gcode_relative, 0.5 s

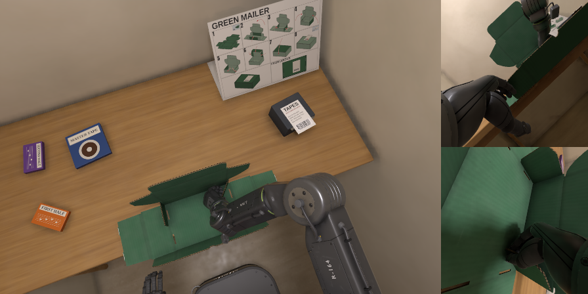R 505 -81 815, 21 -53 -82, 65 70 -28, 0, tips 12 31 105, 17 42 103, 3 42 104, -11 40 101, -23 42 92. L 318 186 825, 53 -9 -84, -83 14 -54, 62, tips 12 -2 104, 18 -76 105, 3 -77 105, -11 -77 102, -23 -77 91. Base. Camera 354 -27 1788, 32 -11 -94, -35 -94 0

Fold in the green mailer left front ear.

T2 G91 G1 X19.3 Y-1.4 Z8.0 A-0.5 B1.0 C0.8 S65.8
T2 M100 (thumb) 0.0 2.0 0.0
T2 M100 (index) 0.1 -3.0 0.0
T2 M100 (middle) 0.0 -1.9 0.0
T2 M100 (ring) 0.0 -1.9 0.0
T2 M100 (little) -0.3 -1.2 -0.2
